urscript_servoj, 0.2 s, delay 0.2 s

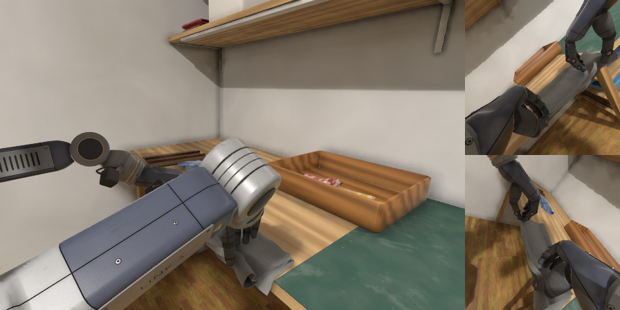R joints 50 2 -54 105 34 -75 -47, 424 -74 786, 9 11 -99, 61 78 14, 31, tips 15 24 125, 21 70 125, 4 70 125, -13 71 122, -27 73 110. L joints 24 -24 -29 116 4 -41 -19, 410 101 785, 30 -8 -95, -92 23 -31, 0, tips 16 -41 122, 21 -54 124, 4 -54 124, -13 -51 122, -27 -53 109. Torso joints 553. Base. Camera 198 -392 1070, 56 78 -27, 81 -58 1
servoj([0.8647, 0.0338, -0.9432, 1.8356, 0.5936, -1.3018, -0.8134]) # right
rq_move(172) # right
set_thumb([0.015, 0.024, 0.125]) # right
set_index([0.021, 0.070, 0.125]) # right
set_middle([0.004, 0.070, 0.125]) # right
set_ring([-0.013, 0.071, 0.122]) # right
set_little([-0.027, 0.073, 0.110]) # right
servoj([0.4275, -0.4259, -0.5059, 2.0212, 0.0768, -0.7137, -0.3398]) # left
rq_move(255) # left
set_thumb([0.016, -0.041, 0.122]) # left
set_index([0.021, -0.054, 0.124]) # left
set_middle([0.004, -0.054, 0.124]) # left
set_ring([-0.013, -0.051, 0.122]) # left
set_little([-0.027, -0.053, 0.109]) # left
set_torso([0.553])
set_base([0.000, 0.000, 0.0000])

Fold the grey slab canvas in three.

servoj([0.8553, 0.0537, -0.9449, 1.8581, 0.5976, -1.3223, -0.7811]) # right
rq_move(119) # right
set_thumb([0.015, 0.012, 0.125]) # right
set_index([0.021, 0.081, 0.125]) # right
set_middle([0.004, 0.082, 0.125]) # right
set_ring([-0.013, 0.082, 0.122]) # right
set_little([-0.027, 0.084, 0.109]) # right
set_thumb([0.017, -0.046, 0.120]) # left
set_index([0.021, -0.049, 0.122]) # left
set_middle([0.004, -0.053, 0.124]) # left
set_ring([-0.013, -0.052, 0.122]) # left
